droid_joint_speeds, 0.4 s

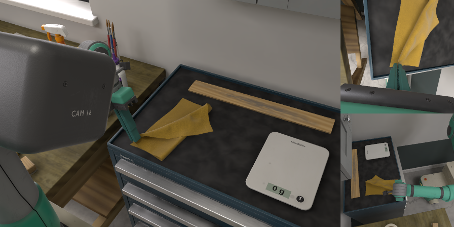R joints -78 83 81 92 -104 -97 -8, 557 280 997, -5 -34 -94, -12 -93 34, 2. Camera 45 -218 1744, 59 42 -69, 51 -86 -8

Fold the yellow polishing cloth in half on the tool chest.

[-0.02, -0.04, 0.02, 0.00, 0.02, 0.01, 0.04, 0.87]
